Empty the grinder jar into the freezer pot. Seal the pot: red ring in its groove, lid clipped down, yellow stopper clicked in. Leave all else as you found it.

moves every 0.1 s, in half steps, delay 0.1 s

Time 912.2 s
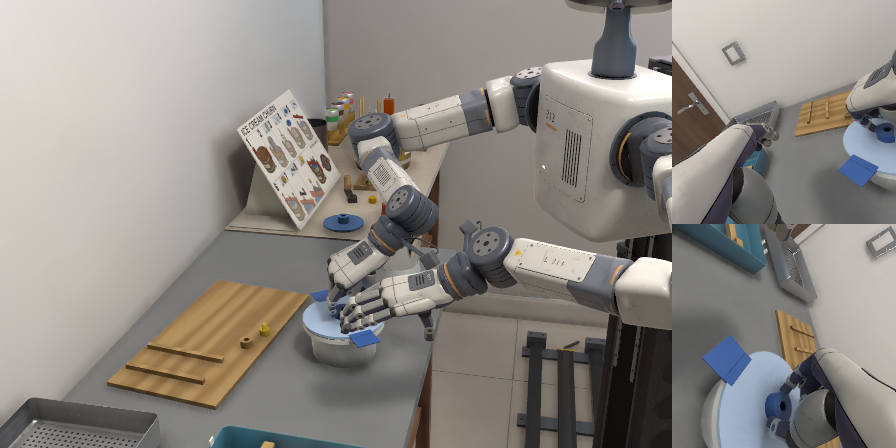C523 R500675562481595525413496451016t515526624i514570625m507545563r489543556l478542551e517621644 L517660519468593521595530509096t515524617i521383618m504383619r487382615l472385595e610610449

Lt500498501i499502501m500507501r500502501
Lt500495503i497505503m500533500r500519503l500508506
Lt500492505i495508505m501563479r501561492l502538512
Lt501491505i496509505m502560459r502571463l506568494
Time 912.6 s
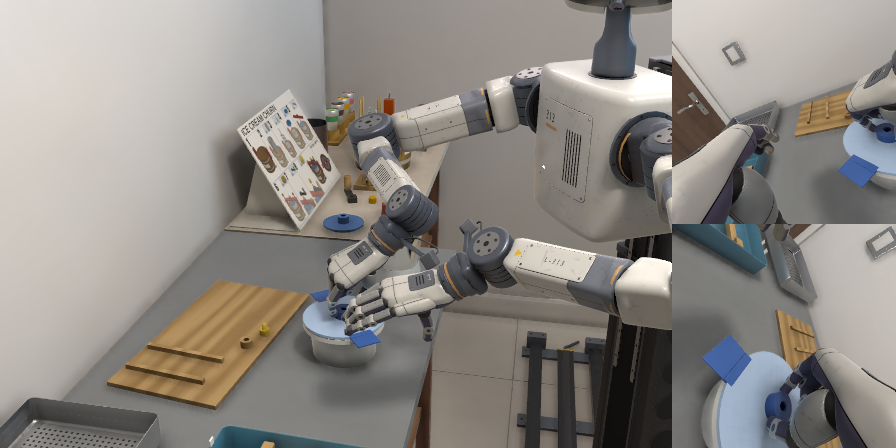C523 R500675562481595525413496451016t515526624i514570625m507545563r489543556l478542551e517621644 L517660519468593521595530509096t515521619i519386620m503407620r487397618l472392599e610610449

Lt500493503r502548453l506562461
Rt501526491 Lm501510478r502516466l503531457
Lm501503491l501506474
Ll501500494
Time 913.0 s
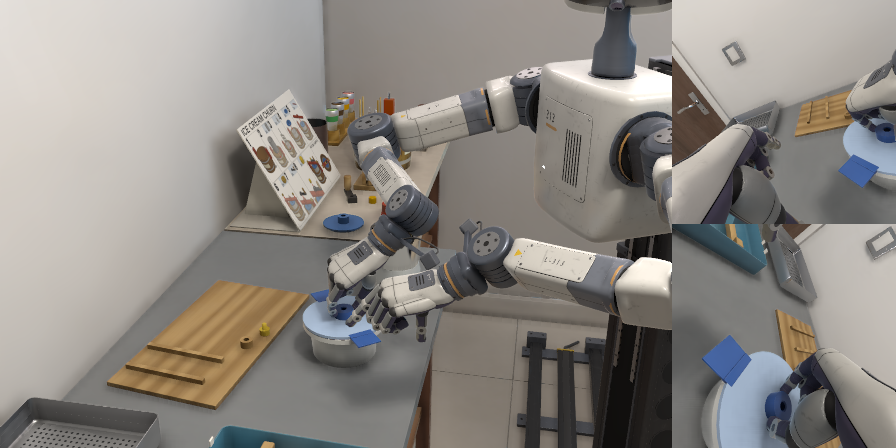C523 R500675562481595525413496451016t515526624i514570625m507545563r489543556l478542551e517621644 L517660519468593521595530509073t515512623i516394624m506456578r490459572l478461565e610610449

Rt501519494i504480494 Lt500495502i499506502r500500495l501500496
Rt500507499i501493499 L493502504502500499500t500488502i499512502m500500499
R500498500t500499500i500501500 L483504508504498499500t500488501i500511501
Rt500497500i499503500 L470506510509496498500t500488500i500511500e471502508
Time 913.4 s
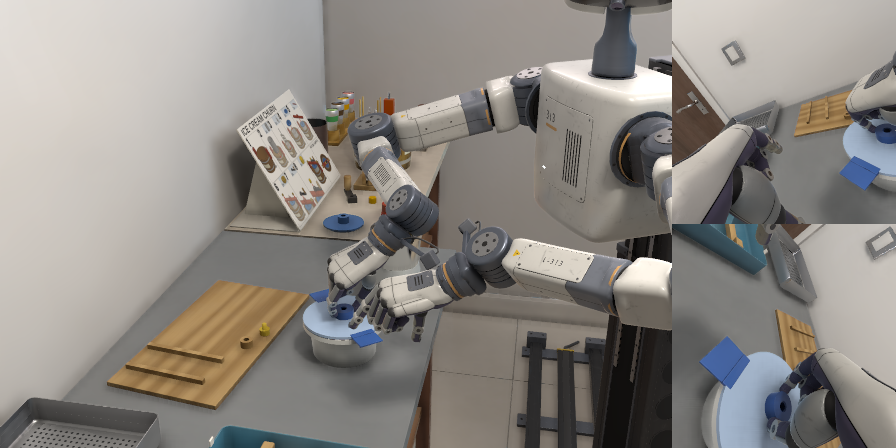C523 R500674562481595525413496451018t514525625i515570625m507545563r489543556l478542551e517621644 L516660520469592522595530509059t515504625i515404626m506457574r490460567l479461560e609610449

R498494499t501496500i500505500 L463508514511496497500t500491499i500510499
R497476503496500499500t501489500i500510500m500499505r500500503l500499501 L453508518514496496500t500489500i500511500
R491462508493500496500t501492500i501506500m500498507r500499504l501498505 L450510521514496496500t500498500i500501500
R478470519484500491500i500502500m500498507r501498507l500499504 L453512524516494496500t500493500i500505500m500500499r500500499l500500499
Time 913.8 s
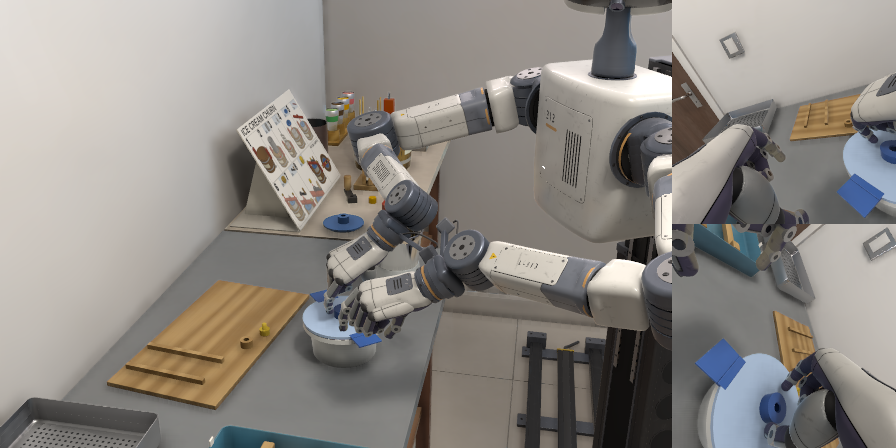C523 R500671562482596524413495451029t515517625i514579625m507544566r489542558l478541552e516620645 L508662523470591528595527515039t515491624i515417625m506457574r490460566l479461560e602611451

R464486531475498486500i500499500m500500506r500499504 L459512526518492497500t500496500i500505500m499500500r500500499l500501500
R455498539470498483500t500501500i500499500r500501503l500500502 L474514524518492495500i500505500m500500501r500500501l500501500
R454502543468500482500m500501503r500500502l500500503 L488514526518494495500t500501500i500501500m500500501r500500501l500500501
R455504541466500482500r500500502l501500502 L505514524520494495500t500496500i500505500m500500499r500500499l500499499
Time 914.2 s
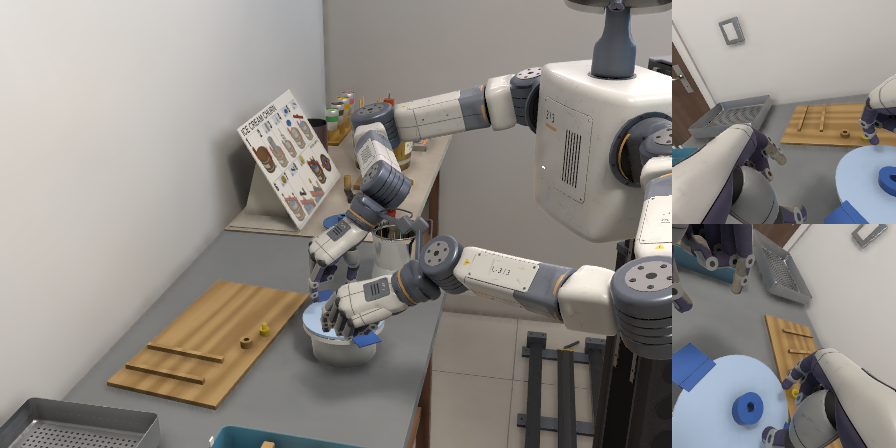C523 R492669568492599506413496452031t515515625i515579625m507543573r490542563l478540556e518618659 L501664529472588538595521522033t515487624i515421625m506457575r490460566l479462560e595615455

R458504538466498482500l501500502 L518516524520492495500t500498500i500501500m500500499r500500499l500499500
R465504540468498482500r500499501 L531516523518492495500t500496500i500504500l500500499
R475504543468500482500r500499501 L541516524518494495500t499500500i500498500m500500501r500500501l501500500e520518497
R490506547468500482500r500499501l500499501 L547516524518494495500e524518497
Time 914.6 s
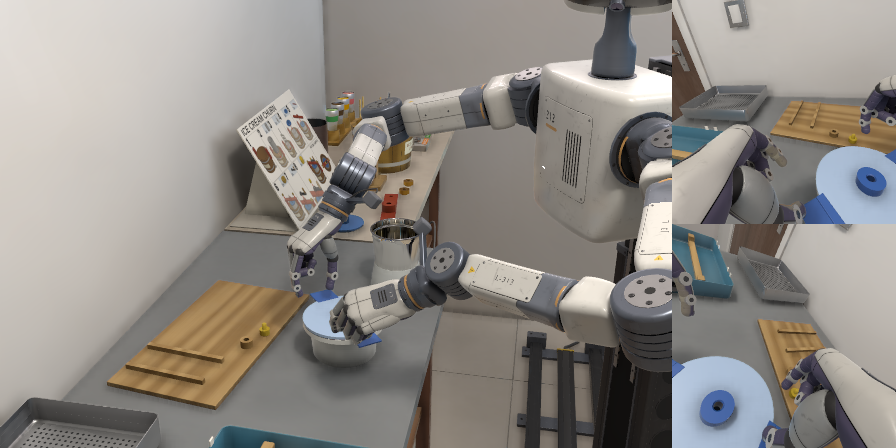C523 R485670575505598483413496452030t515516625i515579625m507544574r490541565l479540559e524620675 L505667534472583549594514530029t515484624i515424625m506457574r490460565l478461559e595620456

R505506547467500484500 L549516525518494495500t500501500i500498500l500500501e526522497
R527508550467500484500 L544514521518494497500e526520497
R541508552468500482500 L536512519515494498500
R545508546472500483500 L527510514511496497500
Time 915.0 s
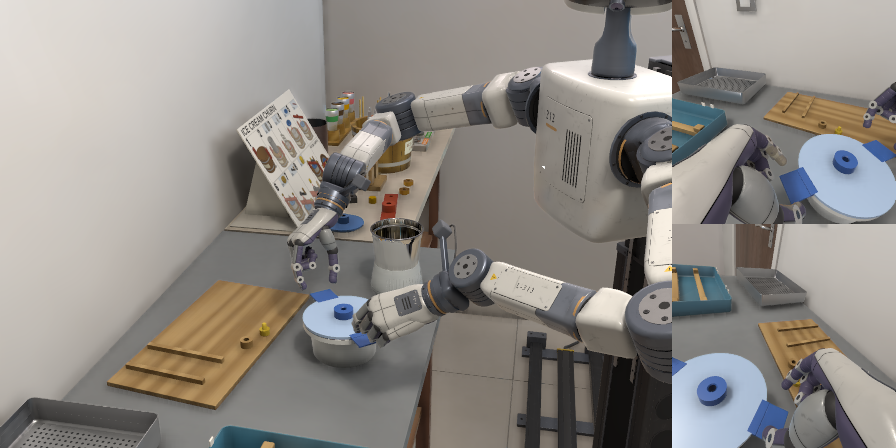C523 R488670585517590460412495453030t515516625i515579625m507544574r490540566l478539560e533620689 L514670539472577558593507535031t515485625i515422625m506457575r490460566l478461560e601624455

R536506533479498488500 L518508509507498498500
R522504519488498492500 L509504505
hold
hold
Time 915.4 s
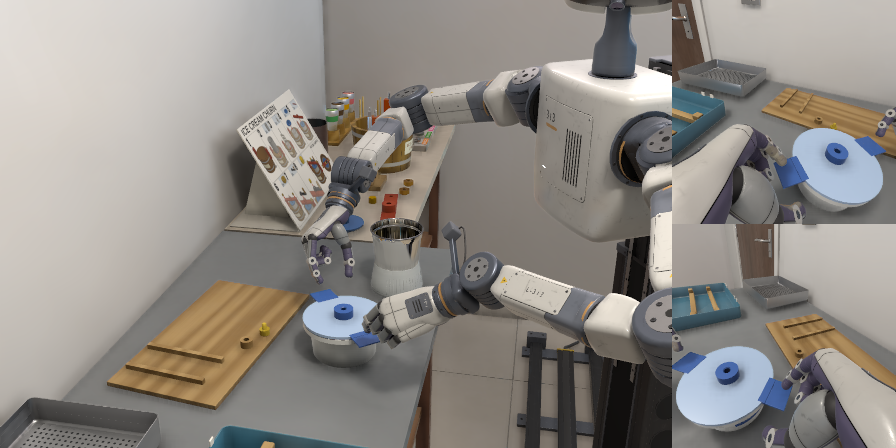C523 R495671590523583449412496453030t515516625i515579625m507544574r490540566l478539560e542619699 L518671541472574561593505537031t515485625i515422625m506457575r490460566l478461560e603626455

hold
hold
R499516502 L502516501501498498500
R499532502 L502532501
